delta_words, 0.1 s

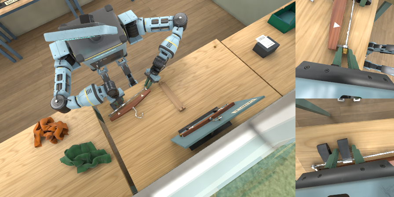R -332 1061 495, 0 100 0, 78 0 63, 41. L -133 1058 611, -50 77 -40, -63 0 78, 17. Base. Camera 1074, -11 90 43, 99 12 0

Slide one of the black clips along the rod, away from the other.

R right 0 close 40 L right 0 tipaway 0 close 7
